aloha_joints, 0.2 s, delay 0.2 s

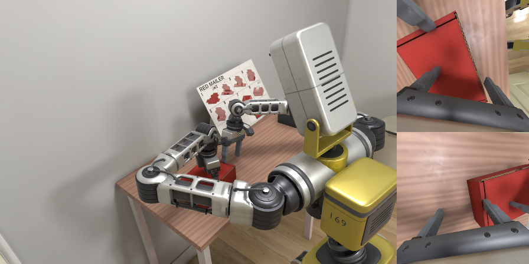R joints 81 21 -78 83 -87 84 -137, 471 -13 67, -8 30 -95, -28 91 31, 91. L joints 97 41 -95 112 -87 86 -38, 409 137 79, 5 -1 -100, -95 31 -5, 102. Torso joints 368. Base. Camera -343 607 843, 73 -43 -53, -57 -81 -12
[1.692, 0.720, -1.665, 1.951, -1.527, 1.498, -0.664, 0.93, 1.411, 0.375, -1.364, 1.450, -1.510, 1.475, -2.383, 0.82, 0.368, 0.000, 0.000, 0.000]

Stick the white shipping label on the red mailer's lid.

[1.791, 0.836, -1.662, 1.904, -1.410, 1.586, -0.600, 0.40, 1.426, 0.586, -1.316, 1.662, -1.517, 1.453, -2.209, 0.70, 0.367, 0.000, 0.000, 0.000]
